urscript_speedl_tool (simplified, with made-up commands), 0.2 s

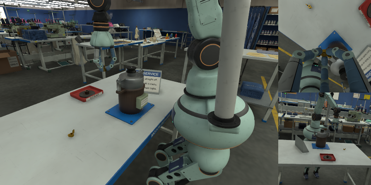R -149 183 618, -1 100 -1, 34 1 94, 13, tips 0 -15 145, 11 7 144, -14 8 145. Base. Camera 467, 1 44 90, 100 -3 0

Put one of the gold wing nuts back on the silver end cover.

speedl(in_tool([-0.073, 0.203, -0.106, -0.01, 0.02, -0.02]), a=5)
rq_move(255)
set_thumb([0.000, 0.000, 0.000])
set_index([0.000, 0.000, 0.000])
set_middle([0.000, 0.000, 0.000])
set_base([0.000, 0.000, 0.00])
